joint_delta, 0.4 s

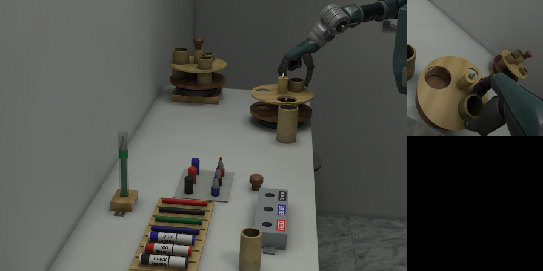R joints 85 70 -94 128 -121 56 -136, 469 -170 123, -1 -1 -100, 92 39 -1, 44, tips 15 16 125, 24 74 125, 6 75 125, -10 43 56, -22 42 51. Torso joints 716. Base. Camera -294 1729 723, 46 -81 -36, -86 -50 2

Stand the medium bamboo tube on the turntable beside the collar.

R514503510504524514491508t500496500i500505500m500505500r500499500l501499501 B500500500
